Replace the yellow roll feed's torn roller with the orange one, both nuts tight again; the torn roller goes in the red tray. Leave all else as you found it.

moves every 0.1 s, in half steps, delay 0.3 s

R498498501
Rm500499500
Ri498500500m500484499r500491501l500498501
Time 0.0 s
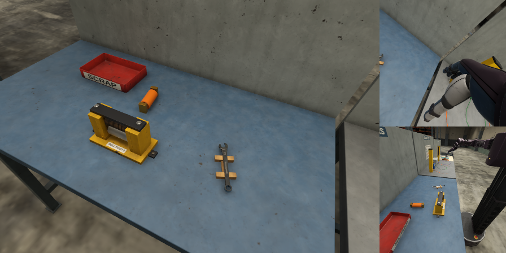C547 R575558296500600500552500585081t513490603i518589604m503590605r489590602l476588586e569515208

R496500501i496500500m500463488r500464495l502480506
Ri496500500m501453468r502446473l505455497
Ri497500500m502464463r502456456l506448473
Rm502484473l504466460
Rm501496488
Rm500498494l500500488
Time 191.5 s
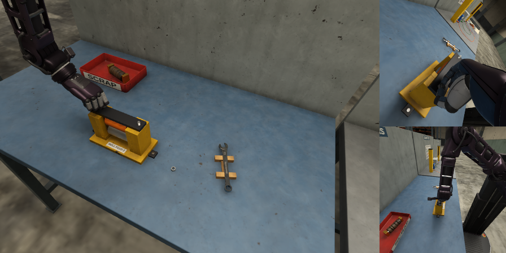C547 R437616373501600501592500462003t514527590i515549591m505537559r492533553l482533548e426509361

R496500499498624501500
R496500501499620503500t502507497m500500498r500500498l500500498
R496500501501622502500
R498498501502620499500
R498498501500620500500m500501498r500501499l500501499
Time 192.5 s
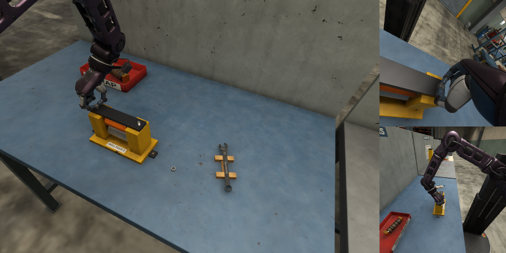C547 R436616374500600500422500438003t515527590i516548592m505537553r492534549l482534544e448516356

R497498497500488500500t500498500i500502500
R495500497502430499500t500496500i500503500
R495500497502394499500i500503499
R495500497499382498500
R497498497499378498500t500501500i500502500m500499502r500500502l500500501
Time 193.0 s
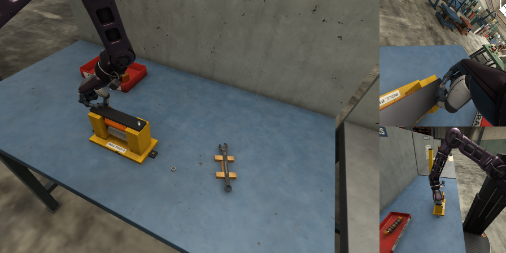C547 R437616374500600500400500492005t515526591i515549592m505538553r492534548l482534544e452512351

R498500494499378498500m500499505r500500503l500500502
R498500494499378498500i499501500m500499506l500499502
R499500496499380498500m500499506l501498503
R499498496499380498500m500500505r500500502l501498503
R501498496499380498500
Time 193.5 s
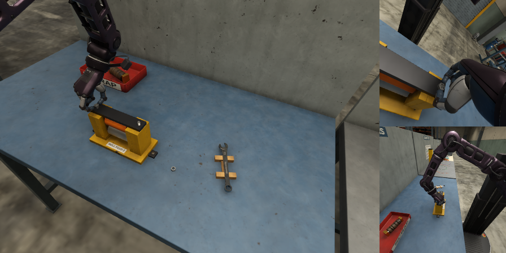C547 R436616373500600501450500414008t514524591i515553592m505537555r492534550l482534545e444517358

R501498496500380500500m500501501r500500502e452478508
R501498497500380500500r500500502l500500501
R501498497499380498500
R501498497501380497500m500500501r500500502
R502498499502380499500l500501501
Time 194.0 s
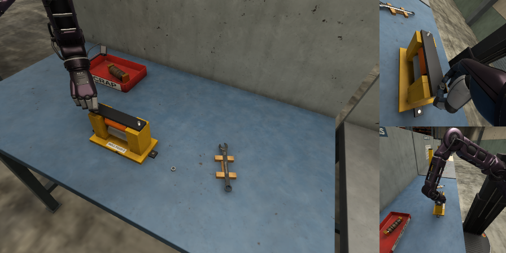C547 R437616373500600500547500412008t515525591i515553592m506536562r492534553l483532548e435515361

R502498499500380500500
R501498497498406501500t500505500i501495500
R499500498500450500500
R500500500i501495500
Rt500498499i500499499
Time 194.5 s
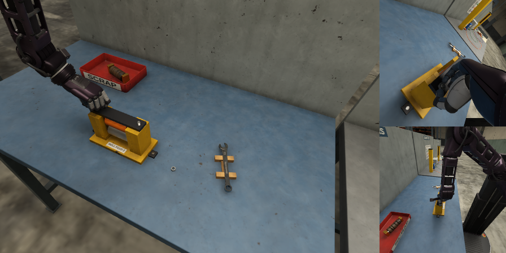C547 R437616373500600501600500495008t515525591i515554592m506536562r492534555l482533550e421507361

R497498499500500500500t500501498i500497498m500500499r500500499
Rt501504497i501495497m500500497r500500497l500500498
Rt501506498i501494497
R499500498500508500500t501504498i501494497m500500497
R500498500502546499500t500505498i501493497m500500497r500500498l501500498
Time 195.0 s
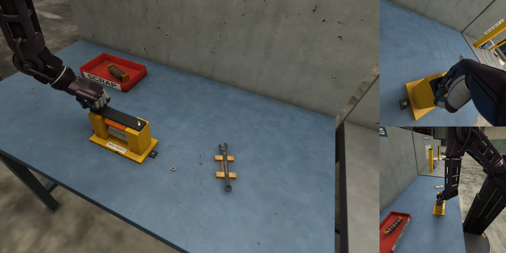C547 R437616373500600500599500517004t514527590i515550592m506537562r492534555l482533550e420506361

R500498500502588499500r500500498
R496498499500614500500t501506498m500500497r500500498l501500498
R496500499498622501500r499500498l500500498
R495500497499622503500
R495498497501624502500t502507497i501493496m500500498r500500498l500500498
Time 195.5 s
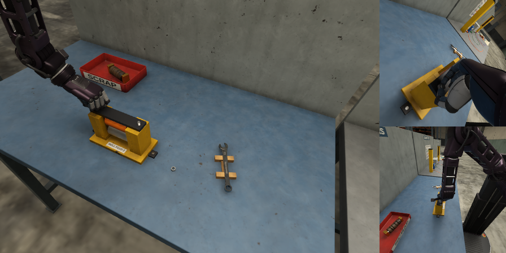C547 R437616373501600501598500479003t513527590i515549592m506537557r492534551l483533547e421507361

R496498499501624502500
R496498501500624500500
R496498501500622500500m500501498r500501499l500501499
R498498501500620500500
R498498501501622502500
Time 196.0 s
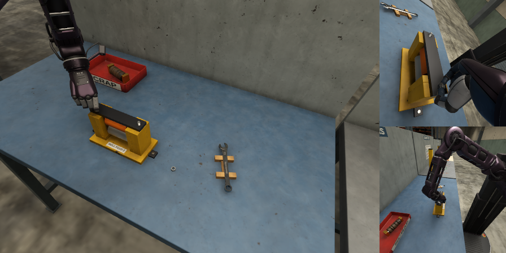C547 R437616373500600501532501405002t514528590i515549592m506537554r492533549l482533544e434514362

R498498501501622502500
R500498500500622500500i501493497r499501499l500501500
R500498500500622500500
R500498500500622500500e530480471
R500498500500614500500t501505498i501495497
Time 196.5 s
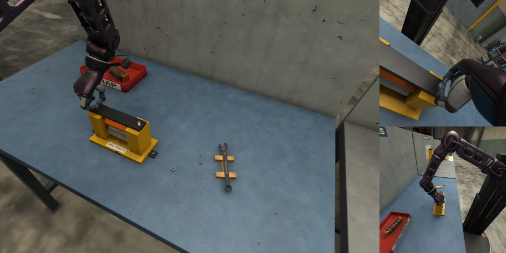C547 R436616374500600500436500423003t514528590i515548591m506538552r492534548l482534543e445517358

R501498497500574500500t500502499i500498499
R499498498500522500500t500499500i500501500
R497498499502456499500t500497500i499503500
R495500497502408499500t501497500
R495500497500384500500
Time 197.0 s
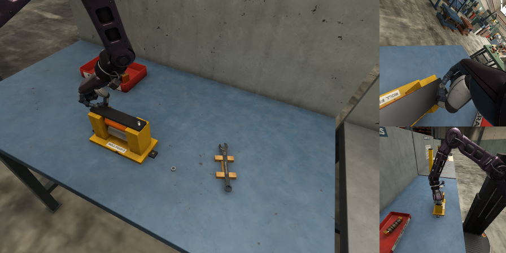C547 R437616374500600500400500497004t514527590i515549592m506538552r491535547l482535543e452512351

R496500495497380499500t501500500i500503500m500499502r500500501l500500501
R497500497499380498500t500501500
R498500494499380498500m500500505r500500503l500499503
R499498496500380500500m500500505r500500503
R499498496499380498500e458498518
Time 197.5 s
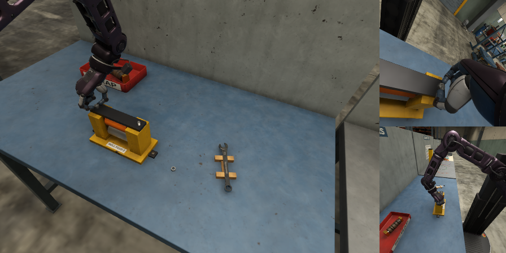C547 R436616374500600500433500426008t515524590i515553592m506537553r491535548l482535544e447516357

R499498496499378498500r500500502l500500501
R501500496499378498500l500500501
R501498496500380500500
R503498497502380499500m500500502r500500501l501500501e446468501
R503498497502380499500r500500501
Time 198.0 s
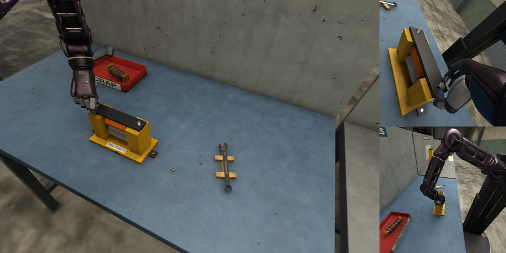C547 R436616373500600500529500404008t514525590i515554592m506537559r491535551l481534547e437516361

R502498499499378498500m500500502r500500502l500500501
R500498500499382498500l500500501
R502498499500390500500t500499500i500495499m500500502r500499503l500499502
R499498498500426500500r500499502
Ri500495500
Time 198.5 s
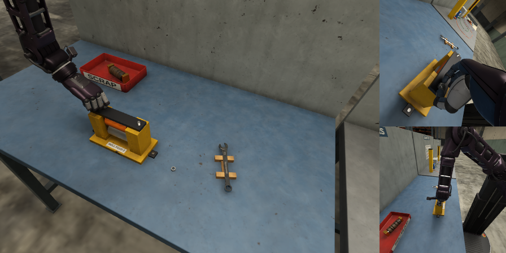C547 R437616373500600500597500476008t514525590i515554592m506537561r491535553l482534548e424509361

R500500500i500499500
R500500500500508500500t500503499i500498498m500500499r500500499
R497498499502544499500t501506498i501496497m500500497r500500497l501500498e530508501
R497498499502586499500t501507498i501495497
R497500497501614502500i501495498m500500497
